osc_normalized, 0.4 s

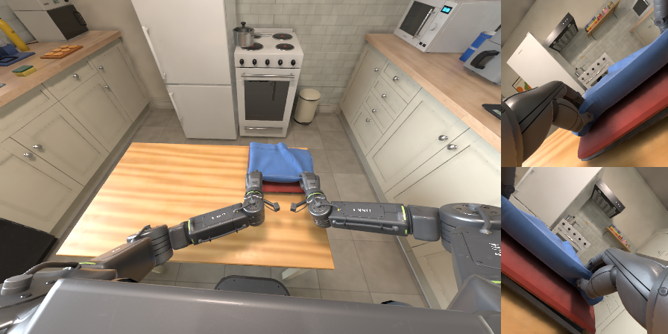R 528 -183 55, 57 2 -82, 82 3 57, 1, tips 15 37 102, 18 53 106, 3 50 105, -11 46 103, -24 46 92. L 521 2 55, 57 2 -82, -82 -3 -57, 2, tips 15 -36 102, 19 -52 106, 6 -49 105, -10 -44 103, -23 -44 92. Base. Head 4 52. Camera 129 4 643, 61 4 -79, 7 -100 0

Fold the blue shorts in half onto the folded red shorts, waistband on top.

[-0.008, -0.004, 0.008, 0.002, -0.013, 0.002, 1.00, 0.000, 0.000, 0.000, 0.000, 0.000, 0.000, 0.000, 0.000, 0.000, 0.000, 0.000, 0.000, 0.000, 0.000, 0.000, -0.015, 0.001, 0.002, 0.000, 0.000, 0.000, 1.00, 0.000, 0.000, 0.000, 0.000, 0.000, 0.000, 0.000, 0.000, 0.000, 0.000, 0.000, 0.000, 0.000, 0.000, 0.000, 0.000, 0.000, 0.000, 0.000, 0.000]
